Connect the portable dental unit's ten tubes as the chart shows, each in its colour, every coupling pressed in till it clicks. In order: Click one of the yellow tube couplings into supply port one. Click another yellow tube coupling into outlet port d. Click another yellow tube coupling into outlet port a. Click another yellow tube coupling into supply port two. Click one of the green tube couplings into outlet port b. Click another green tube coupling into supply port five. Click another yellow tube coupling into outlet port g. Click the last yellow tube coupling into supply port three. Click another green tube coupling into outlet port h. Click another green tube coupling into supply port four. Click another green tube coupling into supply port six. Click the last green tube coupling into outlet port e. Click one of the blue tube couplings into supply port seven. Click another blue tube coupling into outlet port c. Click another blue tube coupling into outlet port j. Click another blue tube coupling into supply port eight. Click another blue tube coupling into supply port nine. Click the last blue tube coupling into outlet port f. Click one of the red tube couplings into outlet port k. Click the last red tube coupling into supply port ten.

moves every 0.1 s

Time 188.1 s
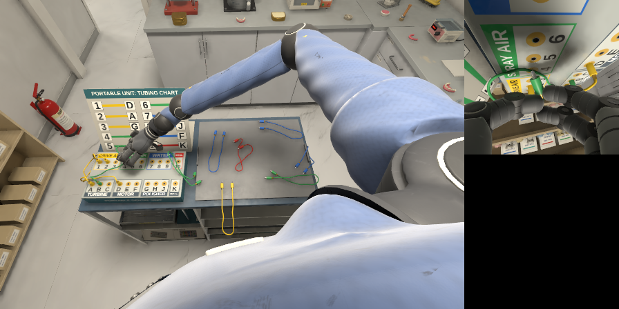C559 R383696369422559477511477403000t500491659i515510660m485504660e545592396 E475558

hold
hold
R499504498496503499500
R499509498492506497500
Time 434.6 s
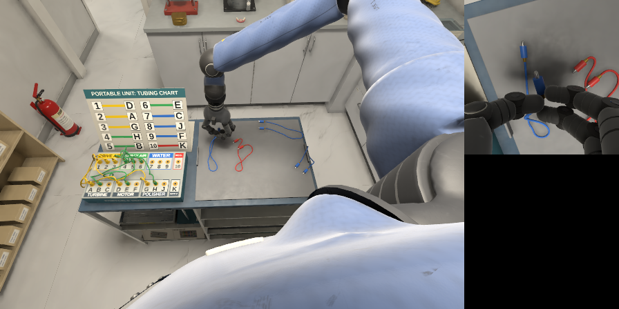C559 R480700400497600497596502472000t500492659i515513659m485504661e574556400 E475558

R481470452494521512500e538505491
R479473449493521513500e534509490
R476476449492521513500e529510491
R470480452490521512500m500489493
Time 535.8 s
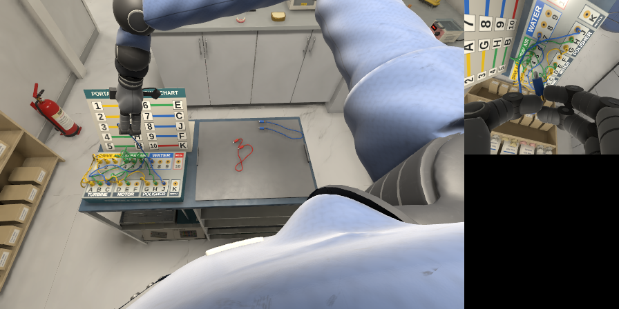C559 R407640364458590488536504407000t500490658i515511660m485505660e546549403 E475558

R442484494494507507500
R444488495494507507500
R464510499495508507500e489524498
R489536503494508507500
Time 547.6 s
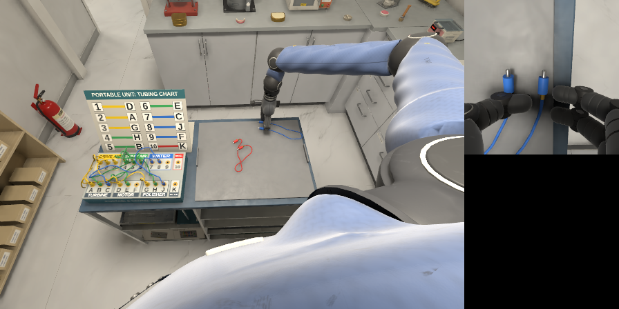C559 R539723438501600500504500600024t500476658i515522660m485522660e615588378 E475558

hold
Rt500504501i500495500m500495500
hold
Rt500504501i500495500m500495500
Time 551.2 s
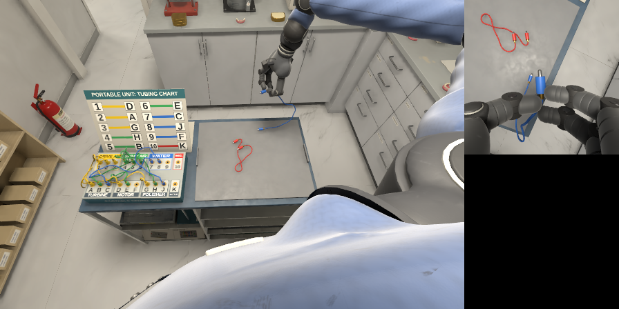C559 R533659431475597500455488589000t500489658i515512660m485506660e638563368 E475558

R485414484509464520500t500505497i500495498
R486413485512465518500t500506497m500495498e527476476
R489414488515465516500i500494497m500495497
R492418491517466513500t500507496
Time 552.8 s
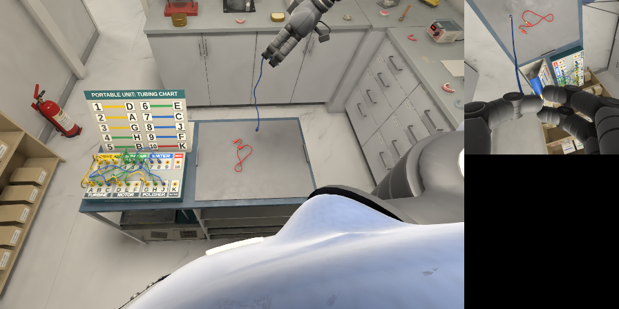C559 R524605402443582498473479406000t500490658i515510660m485505660e662549343 E475558

R497498478516474501500
R497499478512480501500
R497505479506488502500
R498514479501495502500
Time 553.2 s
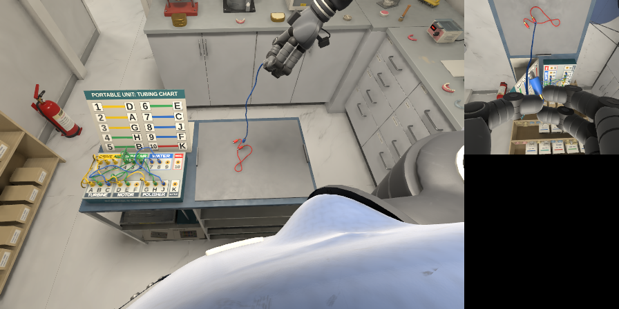C559 R523607393443582496498493400000t500490658i515510660m485505660e664549340 E475558

R496527479498498503500t500510494i500492496m500491495
R490539480496499504500t500507496i500495497m500494497
R471547481494498505500t500506497i500496498m500495497
R449551481492498505500t500507496i500495497m500494497e479515532
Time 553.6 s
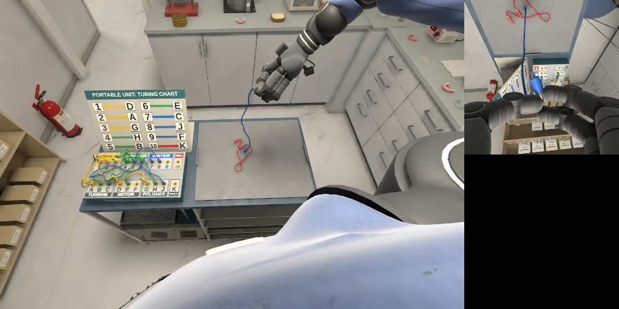C559 R514625385438578488502486401000t500490659i515510660m485505660e663552340 E475558

R434546480492498504500t500508495i500493497m500493496e467517545
R429539479494498503500t500509494i500492496m500492495e459523549
R428536477495499502500t500511493i500491495m500490494e455529547
R428535475495500502500e451533544
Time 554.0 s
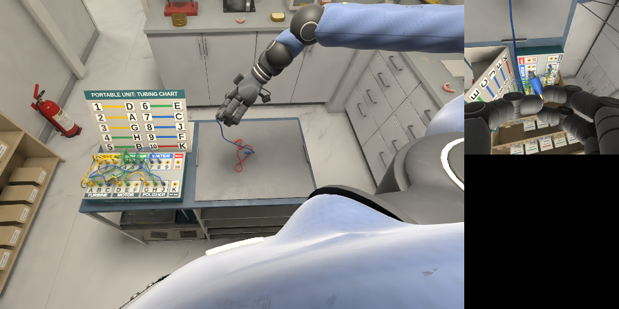C559 R483643375436574478506476403000t500490659i515510660m485504660e645562362 E475558

R428534476496500503500i500491495e447534541
R427536477498500503500t500512493e446538536
R426538478499500504500e442542531
R426540481499501504500t500512492e441542526
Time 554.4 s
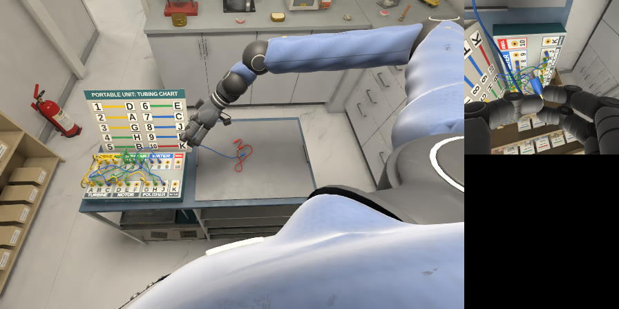C559 R451660365433570474508472404000t500490659i515510660m485504660e619579379 E475558

R425542488500502505500i500490495m500490494e439544520
R426544496502502506500e441546513
R440547506503503507500e455544503
R460548515503503507500
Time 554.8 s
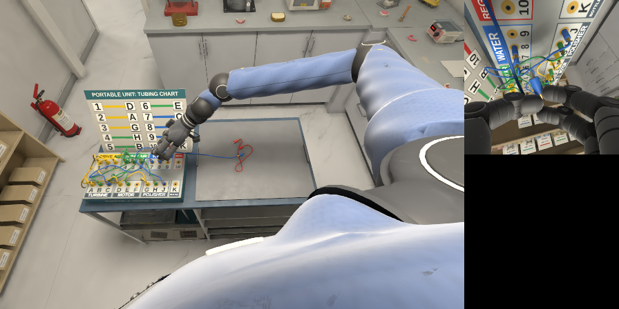C559 R423681365427564476509474404000t500490659i515509660m485504660e594598386 E475558

R479544515502503505500
R490537510
R496529505
R498522501t500511493i500491495
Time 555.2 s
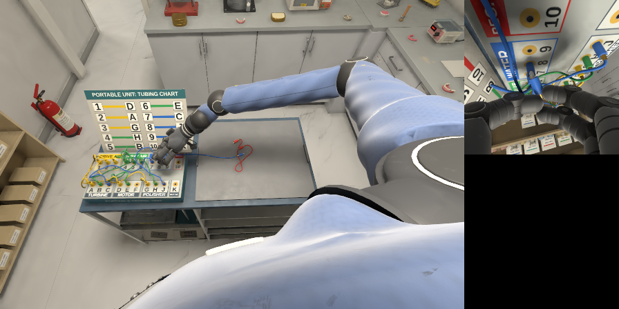C559 R419696369425562477508475404000t500490659i515509660m485504660e588608383 E475558

R499512500t500510493i500492495m500491495
R500503499t500506496i500495497m500494497
Rm500495497
hold
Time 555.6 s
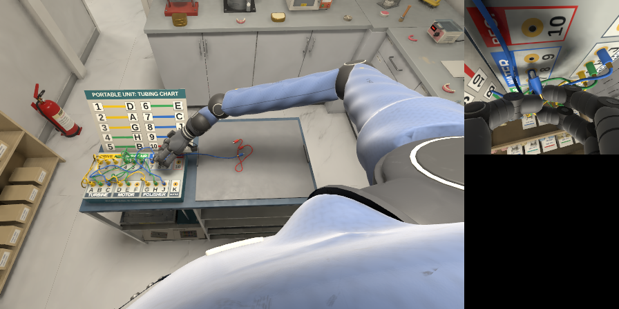C559 R419698369425562478508475403000t500490659i515510660m485504660e588610382 E475558

Rt500504497i500497498m500496498
hold
R501502499497502500500
R503506499493505501500
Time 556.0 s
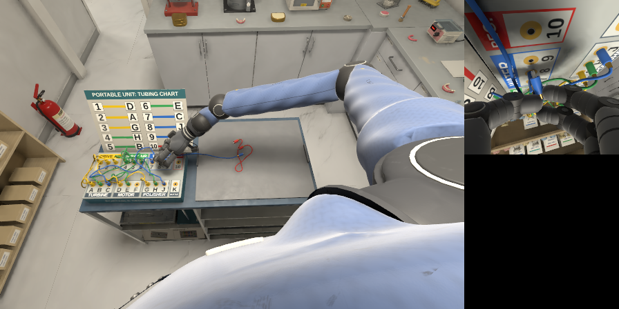C559 R419699369424561478505472404000t500490659i515510660m485504660e588611382 E475558

R502507500494504501500
R501506500
R499506498e499501500
R499506498e499501500
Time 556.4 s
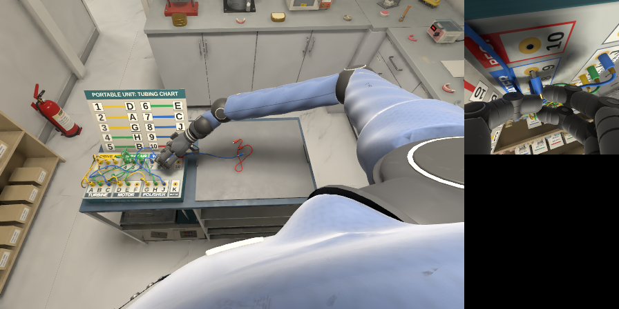C559 R419703370423560477503468405000t500490659i515510660m485504660e588613380 E475558

R500503499e501501499
R502501499t500504498e502500499
R505500500i500497499e504499499
R507500501e506498499
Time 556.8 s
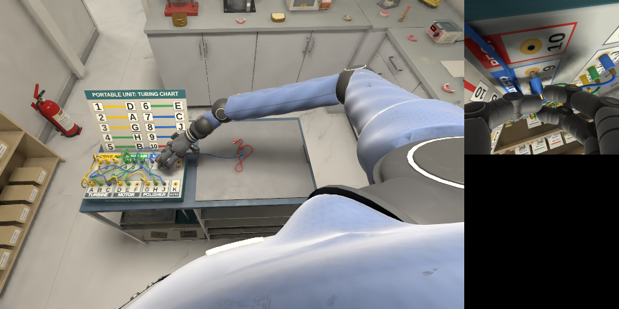C559 R420703370423559477504468405000t500490659i515510660m485504660e589613380 E475558

R508499501e508497499
R510499501m500497498e509497499
R510500501e509498498
R510501501e508497498
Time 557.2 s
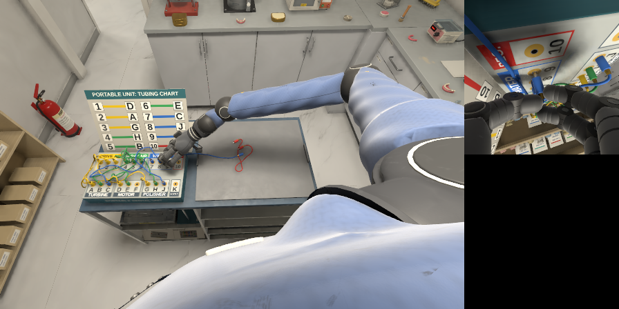C559 R423701371423559477504468405000t500490659i515511661m485505661e592612380 E475558

Rt500505497i500495497m500496498e506498499
R504502499
hold
Rt500506496i500494496m500494497
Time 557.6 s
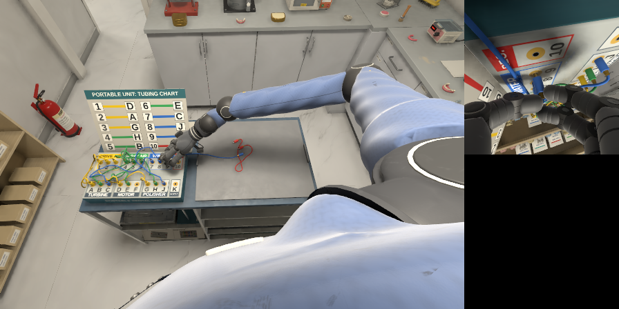C559 R424701371423559477504468405000t500490659i515511661m485505661e593611380 E475558

hold
R503503499
R503505499t500507496i500493496
R502507498t500508495i500492495m500493496
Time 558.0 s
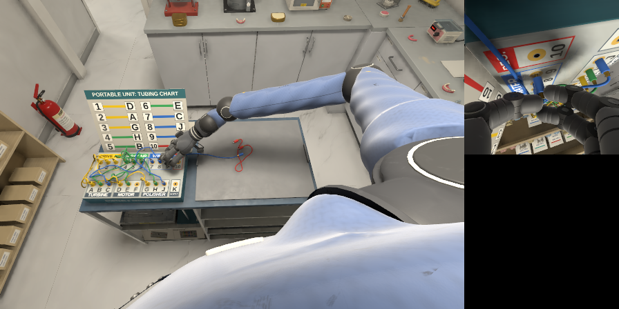C559 R424702372423559477504468405000t500490659i515512661m485504660e593611380 E475558

R502508498
R502508498
R503509499
Rt500509494i500490495m500491496
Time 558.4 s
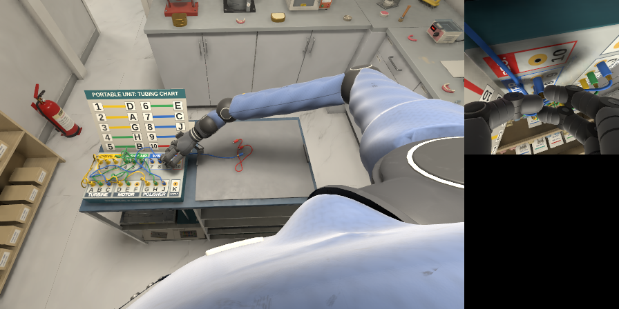C559 R424703372423559477504468405000t500490659i515512661m485505660e592612380 E475558

Rt500510494
Rm500491495
Rt500511493i500489494m500490495
hold
R503502498t500506494i500493495m500495496
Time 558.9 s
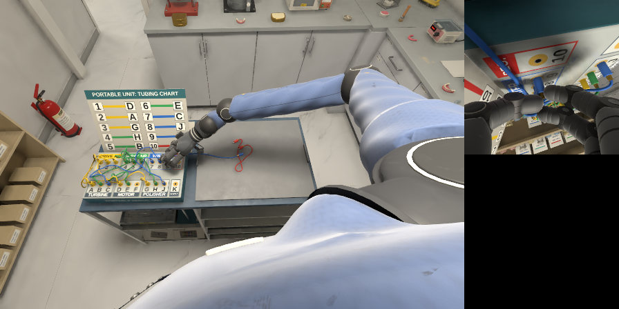C559 R424703372423559477504468405000t500491659i515512661m485505660e592612380 E475558

R503500498t500496498i500502497m500506498
R503498499t500487500i500509499m500516500
R503497499t500486501i500512500m500518501
R502495499t500486501m500516501
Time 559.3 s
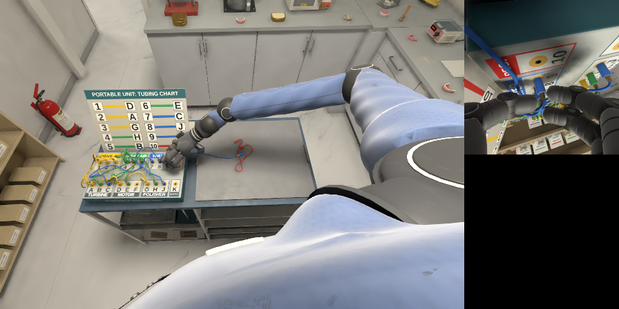C559 R425703371423560477503468405014t500481659i515518660m485516660e593612379 E475558

R501494499t500494500i500505500m500507500
R505490500t500499500m500502500
R509485501
R511482502t500501500
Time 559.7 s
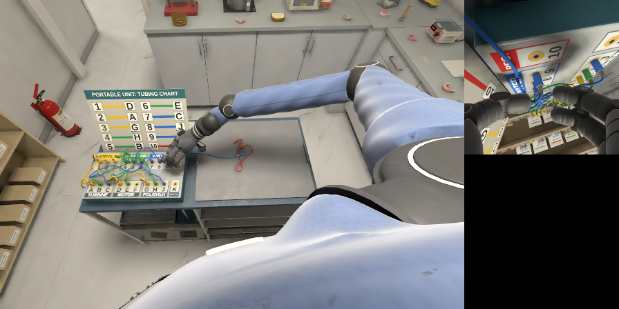C559 R427699372423560477503468405025t500475659i515523660m485523660e596609379 E475558

R512481502
R508487501500500500500
hold
hold
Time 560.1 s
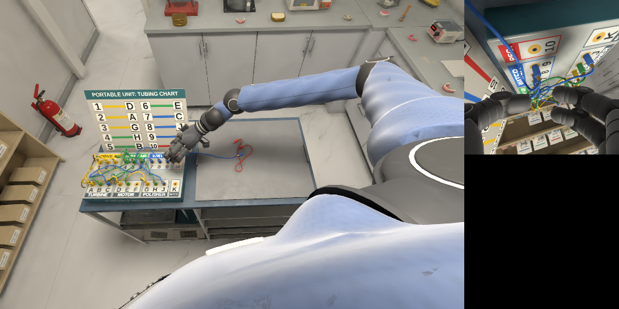C559 R431694373423560478503468405025t500476659i515523660m485523660e600606379 E475558

hold
hold
R511492493502499498500t500501500e509489501
R523487488505497496500t500504498i500497499m500497499e517480501
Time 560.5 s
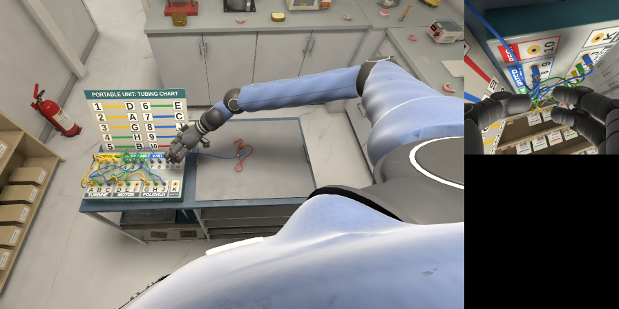C559 R433693372424561478503469405025t500476659i515523660m485523660e602604379 E475558

R535486486510494491500t500502499i500499500m500499500
R544489486514491486500t500505498i500496499m500496499
R551494489516487482500t500500501i500499501m500499501
R555501494517485480500t500501500i500498500m500498500
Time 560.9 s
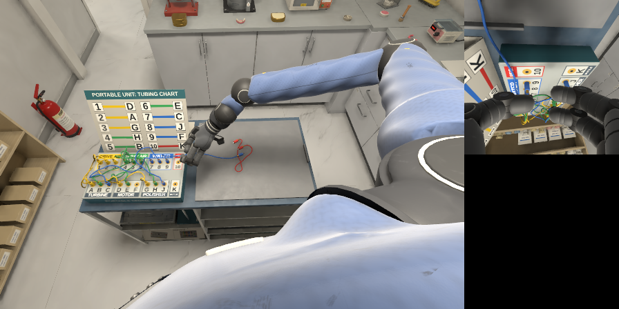C559 R452689367439577483512487402018t500480657i515520659m485520659e609592381 E475558

R556509503516484479500t500498502i500501501m500500501e499471510
R554516511514483478500t500499501e491477512
R551521518513482477500e482483514
R547524522512482477500e475486516
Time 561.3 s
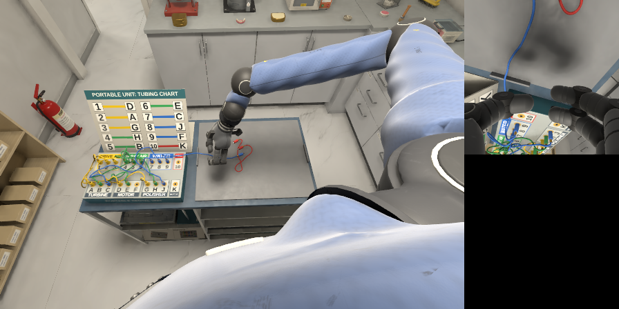C559 R477697372468594491535503406020t500478659i515521660m485520660e607582385 E475558

R542526522510483478500
R536527519508484479500
R525527513506488484500
R514525507504492489500
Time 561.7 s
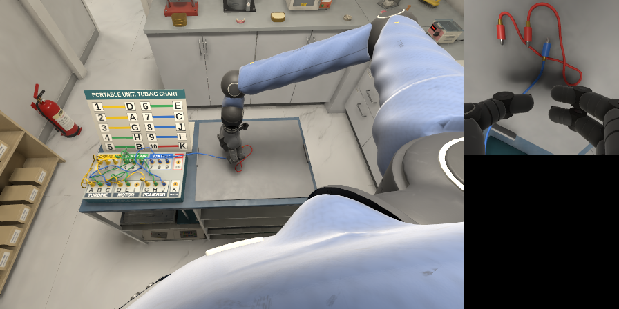C559 R493709381495600499556501417020t500478659i515521660m485520660e597581390 E475558

R506515502
R501504499501499497500
hold
hold
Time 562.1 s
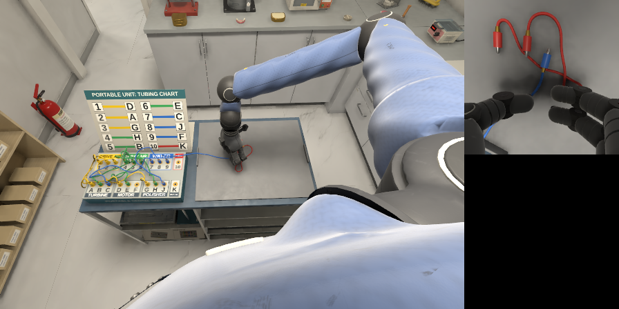C559 R495713382501600500558499419020t500478659i515521660m485520660e593583391 E475558

R504504503
R510510507500501500500
R513513508
R512514508501501500500
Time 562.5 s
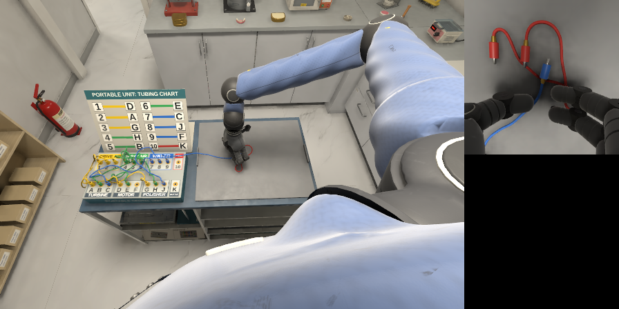C559 R499717384501600500558499418020t500478659i515521660m485520660e596584389 E475558

R507514504e503503498
R502512500e500504499
R499507499
R500504498500500500500
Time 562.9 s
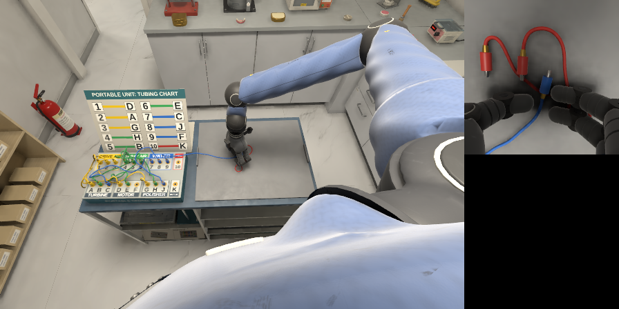C559 R501723386501600500557500418020t500478659i515521660m485520660e596586389 E475558

R500501499
hold
hold
Rt500504500i500496500m500496500
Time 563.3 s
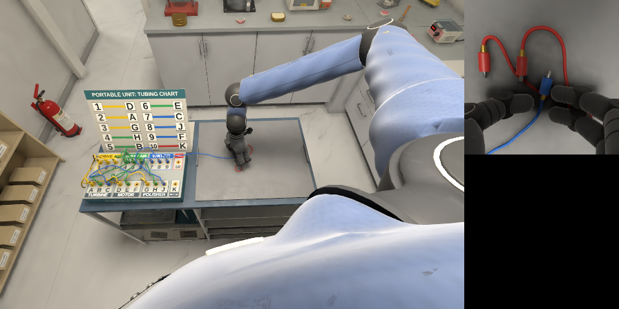C559 R501723386501600500557499418020t500478659i515521660m485520660e596586389 E475558

Rt500505500i500495500m500495500
Rt500505500i500495500m500495500
Rt500504500i500495500m500494500
Rt500503500i500495500m500494500
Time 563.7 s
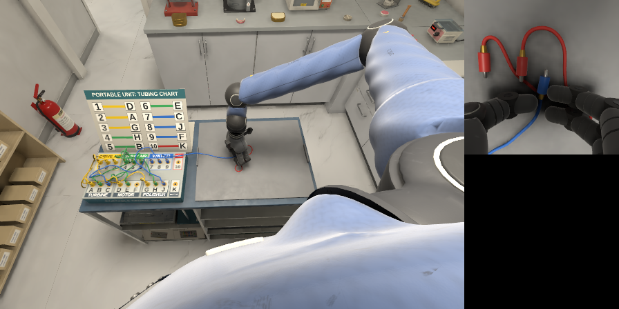C559 R501723386501600500557499418009t500484659i515516660m485514661e596586389 E475558

Rt500503500i500495500m500494500
Rt500504500i500494500m500494500
Ri500500499m500494499
Rt500504499m500494499
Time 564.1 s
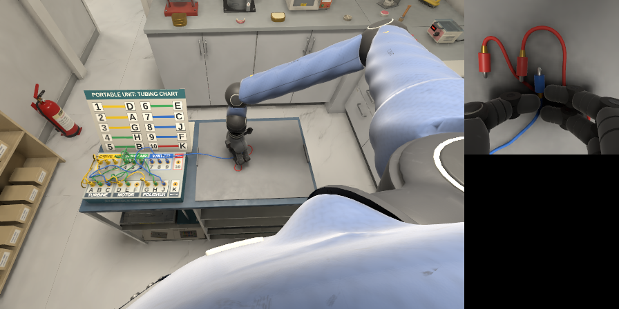C559 R501723386501600500557499418002t500487659i515513661m485509661e596586389 E475558

Rt500499499m500494499
Rt500502498i500497499m500498498
Rt500504497i500494498m500496497
Rt500506497i500493498
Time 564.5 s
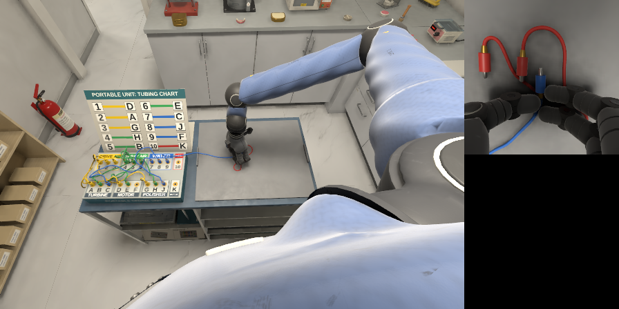C559 R501723386501600500557499418000t500487658i515512660m485507660e596586389 E475558

R500497499
R500495499t500505497
R499492499t500505497m500496498
R499488498
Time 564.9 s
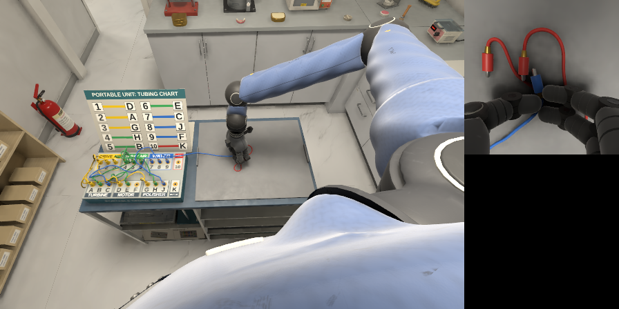C559 R501721386501600500557500418000t500488658i515510659m485506660e596585389 E475558

R499484498t500503498i500498499m500497498
R499481498t500504498
R499482499t500502499m500498499
R500486499
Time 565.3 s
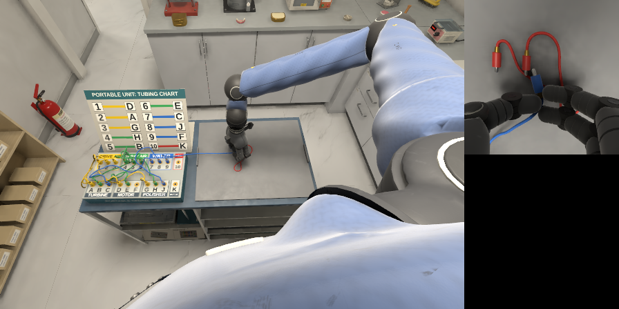C559 R501714386501600500557500418000t500488658i515510659m485506660e598582389 E475558

R500492499
hold
R499498499
hold
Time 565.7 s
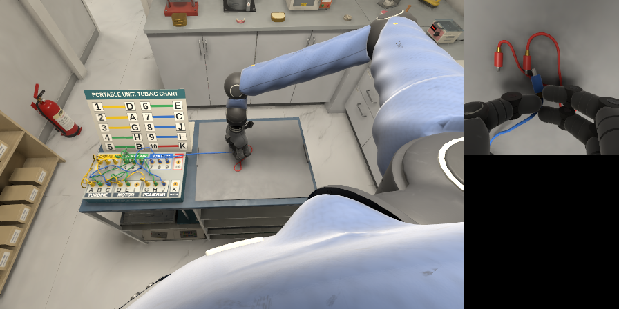C559 R501713386501600500557500418000t500488658i515510659m485506660e598581389 E475558

R499497498
R496487497500501500500
R491475495501502501500
R484465491501505503500e503484503
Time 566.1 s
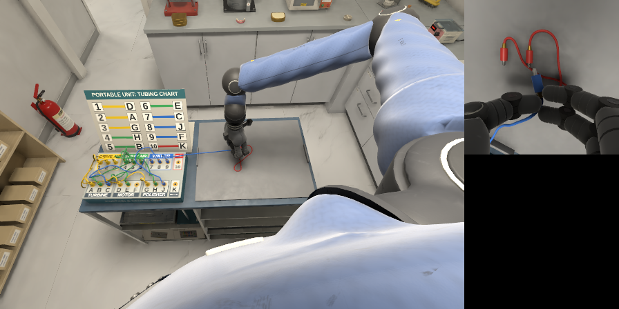C559 R498706384499600501555501417000t500488658i515510659m485506660e598579390 E475558

R477460487501508505500
R470457483501509506500t500503499
R465457481501509506500t500504498m500497498
R462458480500510506500i500497499
